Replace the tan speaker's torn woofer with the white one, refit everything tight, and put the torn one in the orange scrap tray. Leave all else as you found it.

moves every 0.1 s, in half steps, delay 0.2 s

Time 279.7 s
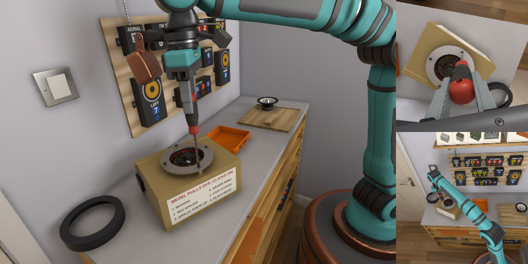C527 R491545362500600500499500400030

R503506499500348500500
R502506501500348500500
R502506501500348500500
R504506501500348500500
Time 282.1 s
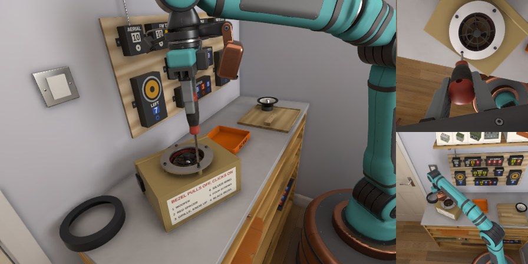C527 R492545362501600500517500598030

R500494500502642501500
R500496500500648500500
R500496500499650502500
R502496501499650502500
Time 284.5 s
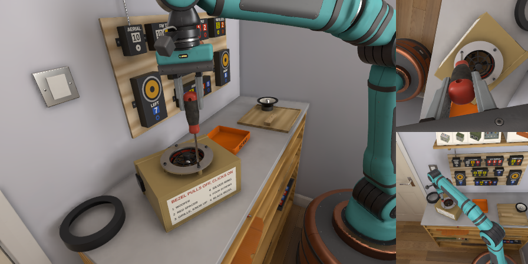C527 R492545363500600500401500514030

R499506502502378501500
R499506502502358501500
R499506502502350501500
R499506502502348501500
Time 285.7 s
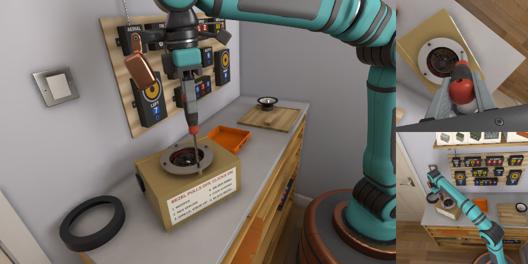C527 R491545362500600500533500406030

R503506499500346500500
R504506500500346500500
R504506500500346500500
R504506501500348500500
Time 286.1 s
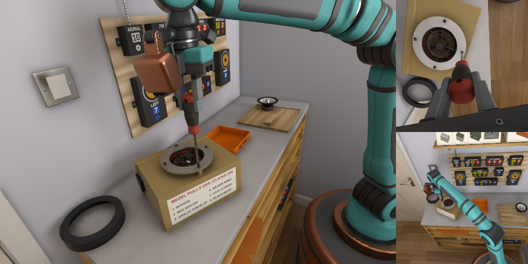C527 R491545362500600500592500460030

R504506501502348501500
R504506501502348501500
R504506501502346501500
R504506501502346501500
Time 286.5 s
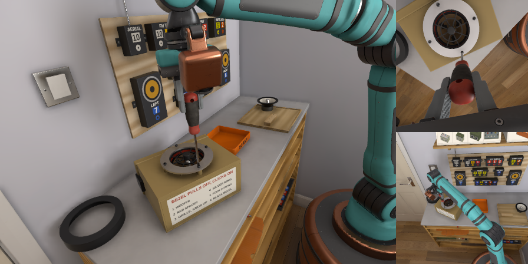C527 R492545362500600500591500541030

R503506503502352501500
R503506503502388501500
hold
R502508501502470501500
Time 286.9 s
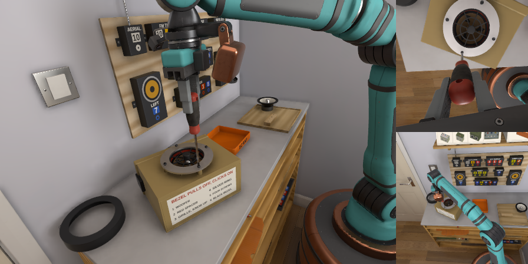C527 R492545362500600500533500594030

hold
hold
hold
R501500503
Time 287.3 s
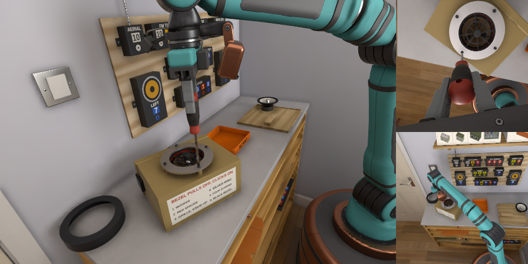C527 R492545362500600500515500599030

R501494503502506501500
R502492501502544501500
R502492501502588501500
R503492499501624503500
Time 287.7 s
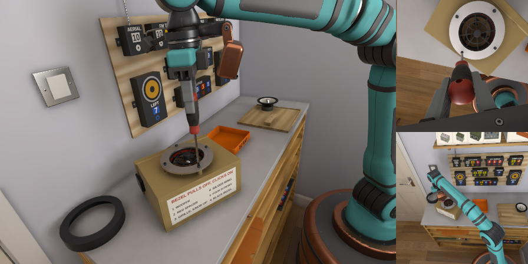C527 R492545362501600500517500599030

R502492501501640503500
R500494500500648500500
R500496500500650500500
R499498502499650502500
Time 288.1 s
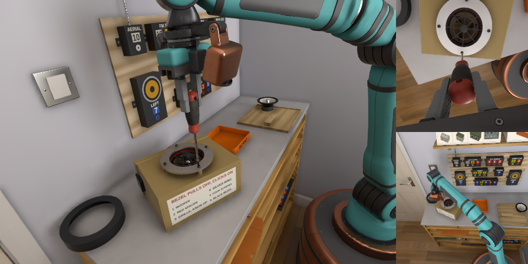C527 R492544362500600501573499569030

R499498502499650502500
R501496503499650502500
R501496503499650502500
R501498503500650500500
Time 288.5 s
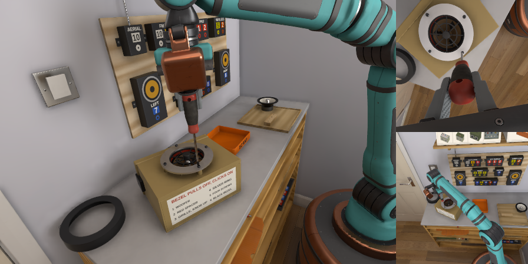C527 R491544362500600500600500493030

R501498503500650500500
R503498503500650500500
R502496505499650502500
R505496504501650503500
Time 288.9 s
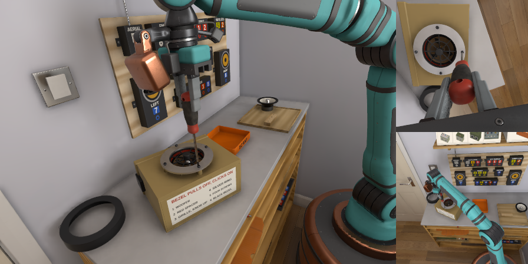C527 R491544362501600500562500422030

R505496504502650501500
R505498504500650500500
R503498503500652500500
R505496504500652500500
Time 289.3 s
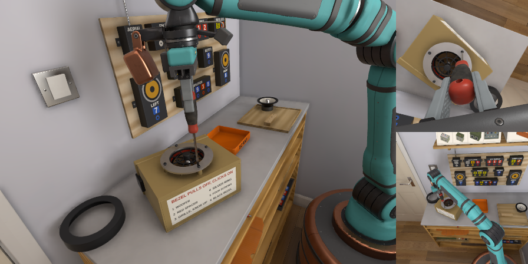C527 R491544363500600500485500401030

R506496502502650501500
R506498502502650501500
R506498500502650501500
R506498500500646500500
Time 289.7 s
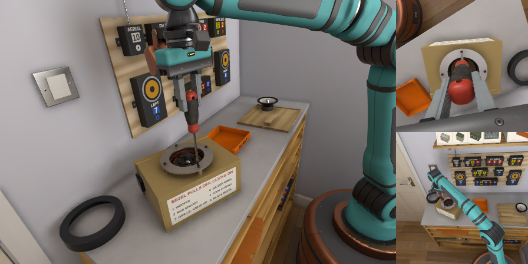C527 R492544363500600500411500453030

R504504501500610500500
R504508501500560500500
R501510503502486501500
R499506502502422501500
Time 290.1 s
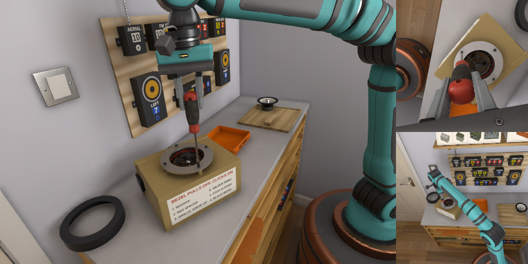C527 R492544363500600500401500514030

R499506502502380501500
R497506501502358501500
R499506502502352501500
R499506502502348501500
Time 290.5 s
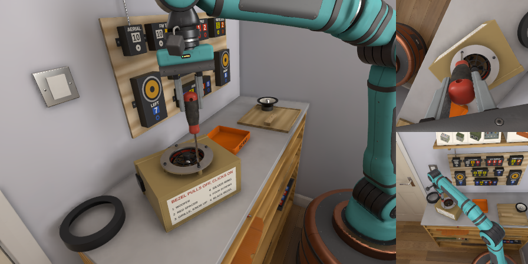C527 R492545363500600500406500467030

R500506500500348500500
R500506500500346500500
R500506500500346500500
R500506500500346500500
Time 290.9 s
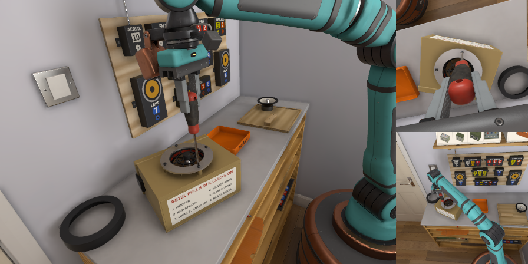C527 R491545363500600500460500408030

R501506498500348500500
R501506498500348500500
R503506499500348500500
R503506499500346500500
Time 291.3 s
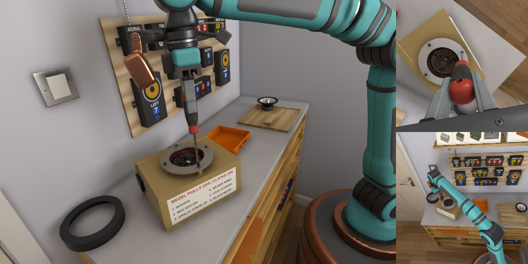C527 R491545362500600500531500405030

R503506499500346500500
R504506500500346500500
R504506500500348500500
R504506500500348500500
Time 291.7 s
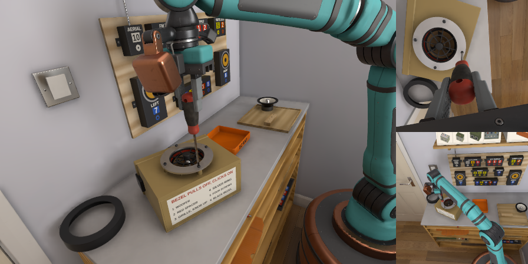C527 R491545362500600500591500459030

R504506501500348500500
R504506501502346501500
R504506501502346501500
R506506502502346501500
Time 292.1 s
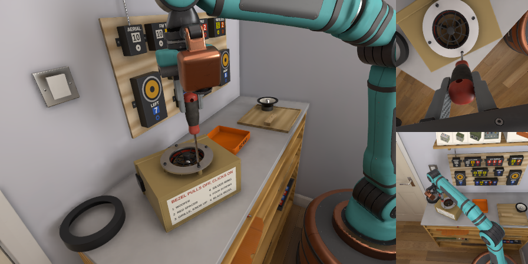C527 R492544362500600500592500539030

R503506503502350501500
R503506503502384501500
R501506503502430501500
hold
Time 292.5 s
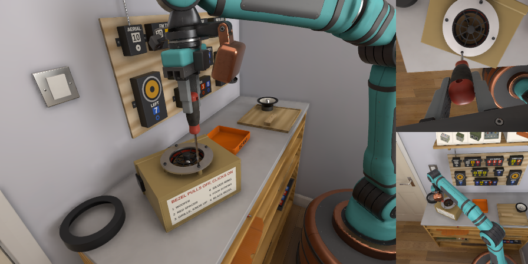C527 R492544362500600500535500594030

hold
R502508501502494501500
hold
hold
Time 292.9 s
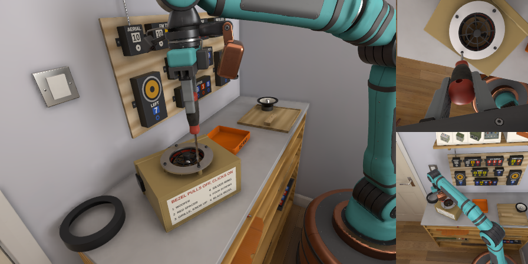C527 R492544362500600500515500599030

R501500503
R501494503500506500500
R502492501502544501500
R502490501501590503500
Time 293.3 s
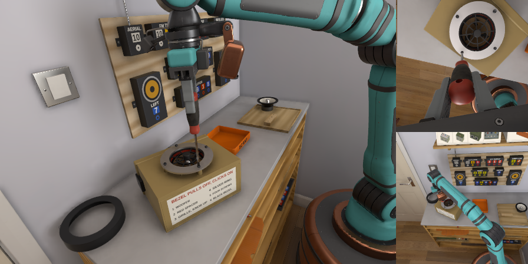C527 R492544362500600500514500599030

R503490499501624503500
R502494501501640503500
R500496500500646500500
R500498500500650500500
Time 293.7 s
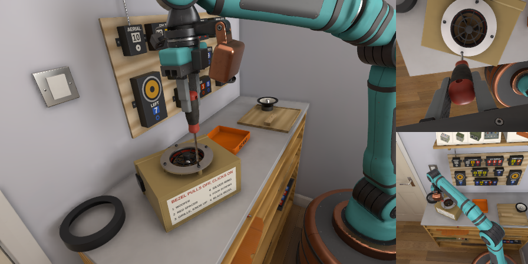C527 R492544362500600501558500582030

R500496500499650502500
R501496503499650502500
R501496503499650502500
R501498503499650502500
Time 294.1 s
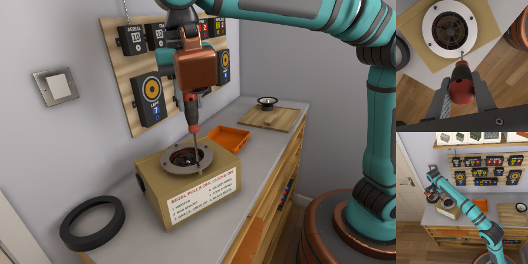C527 R491544362500600501600500503030

R501498503499650502500
R501498503500650500500
R502496505500650500500
R502496505500652500500
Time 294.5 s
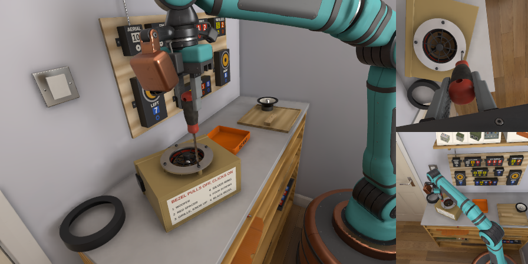C527 R491544362500600500577500436030

R502496505500652500500
R505496504499650502500
R505498504502650501500
R506498502502650501500
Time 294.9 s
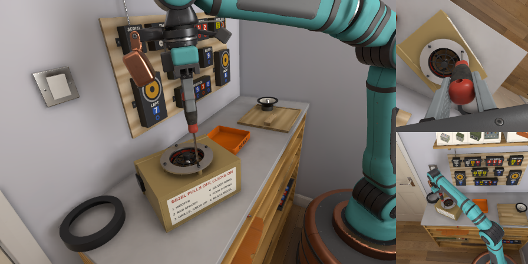C527 R491544363500600500505500400030

R506498502500650500500
R506498502500650500500
R506496502502650501500
R506496502502650501500
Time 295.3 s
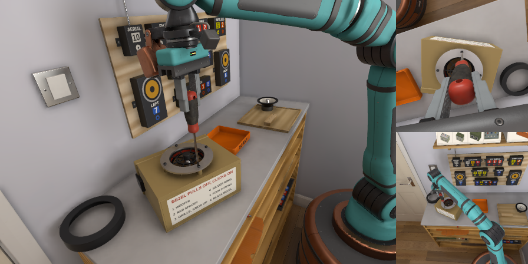C527 R491544363500600500430500429030

R506498500502646501500
R506502502500610500500
R504508501500560500500
R501510503502486501500
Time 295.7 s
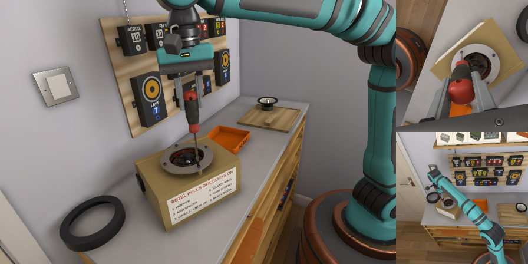C527 R492544363500600500400500502030

R499506502502424501500
R499506502502380501500
R497506501502358501500
R499506502502350501500
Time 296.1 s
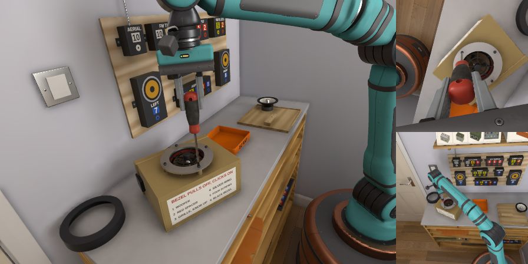C527 R492544363500600500400500495030

R500506500502348501500
R500506500502348501500
R500506500502348501500
R500506500500348500500
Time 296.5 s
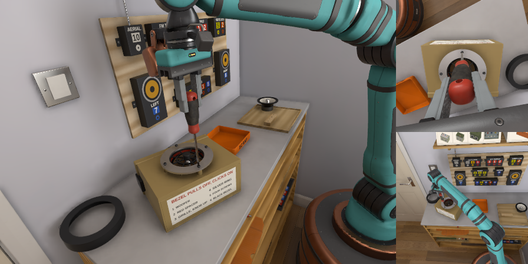C527 R492544363500600500442500418030

R500506500500346500500
R500506500500346500500
R501506498500346500500
R501506498502348501500
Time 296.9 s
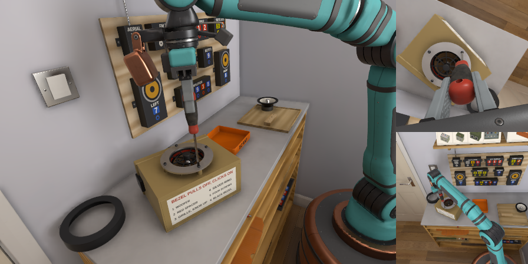C527 R491544362500600500521500402030

R503506499502348501500
R503506499500348500500
R504506500500346500500
R504506500500346500500
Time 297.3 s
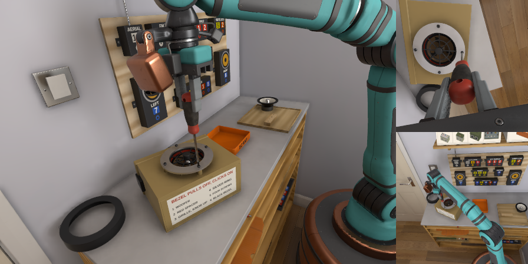C527 R491544362500600500580500440030

R504506500502346501500
R504506500502348501500
R504506501502348501500
R504506501500346500500
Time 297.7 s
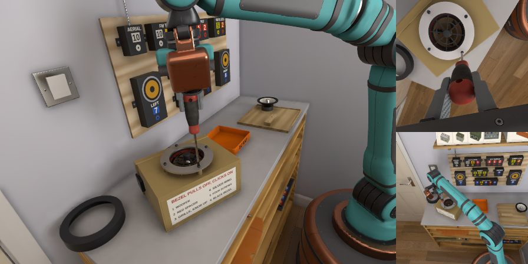C527 R492544362500600500598500519030

R503506503500346500500
R503506503502350501500
R503506503502384501500
R504506501502428501500
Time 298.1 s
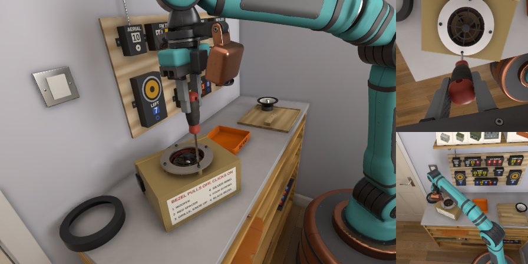C527 R492544362500600500543500590030

hold
hold
hold
hold
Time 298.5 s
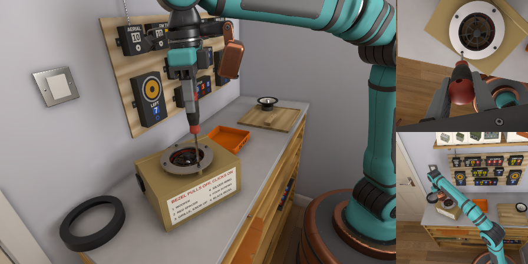C527 R492544362500600500515500599030

R501492503
R503478503500502500500
R514470514501514498500
R528468528501530498500
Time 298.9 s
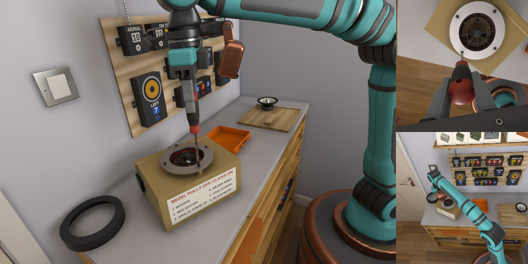C527 R492544362500600500514500599030

R547480551500556496500
R561492569497578492500
R577504588493600491500
R590510600491616490500
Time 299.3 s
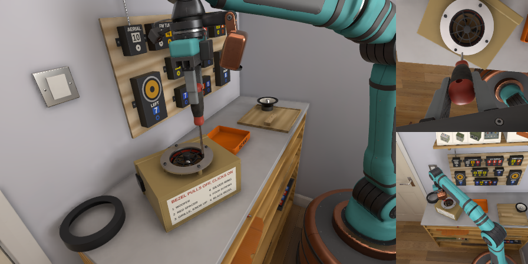C527 R496541367502600500533500594030

R596512606490626492500
R597514609490630492500
R596520611488630493500
R595524613486630497500
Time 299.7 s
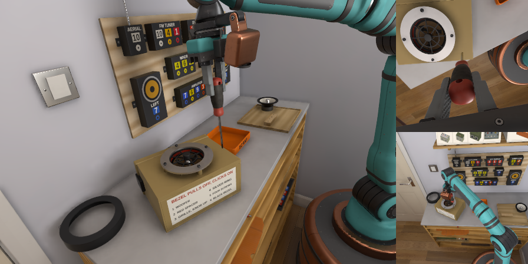C527 R510543383505600492582501557030

R594528612486632499500
R594530612487632501500
R591534613488632504500
R590536615489630506500
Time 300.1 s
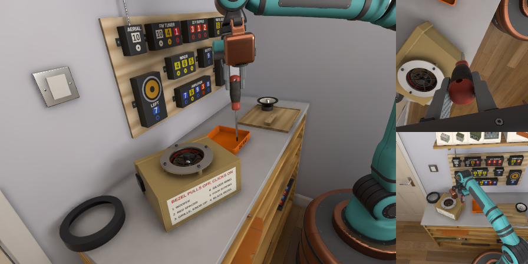C527 R526548403496598482598500479030

R590536617490630509500
R591536619491632512500
R590534621495632513500
R591534624497632514500
